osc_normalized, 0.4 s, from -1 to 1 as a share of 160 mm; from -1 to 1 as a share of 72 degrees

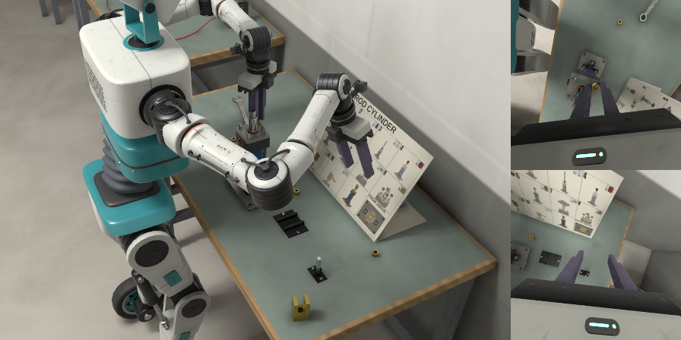R 466 -408 307, 31 -13 -94, 17 -97 19, 60. L 371 -33 248, 0 0 -100, 87 48 0, 23. Base. Camera -292 -1310 1278, 35 68 -65, 89 -45 1

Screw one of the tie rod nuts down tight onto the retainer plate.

[0.000, 0.000, 0.000, 0.000, 0.000, 0.000, 0.06, -0.001, -0.002, 0.000, 0.000, 0.000, 0.691, 0.64, 0.000, 0.000, 0.000]
